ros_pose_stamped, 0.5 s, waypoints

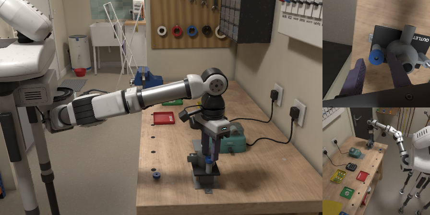R 717 -397 133, 0 0 -100, -26 97 0, 38. Base. Camera 424 -1111 597, 18 91 -38, 98 -20 -1
pose: {position: {x: 0.7167, y: -0.3965, z: 0.1330}, orientation: {x: -0.129, y: 0.992, z: -0.001, w: 0.002}}
gripper: {position: 0.0377}
base: {forward: 0.0000, left: 0.0000, turn_left: 0.000}

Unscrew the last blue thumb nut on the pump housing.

pose: {position: {x: 0.7165, y: -0.3964, z: 0.1179}, orientation: {x: -0.136, y: 0.991, z: -0.001, w: 0.002}}
gripper: {position: 0.0187}
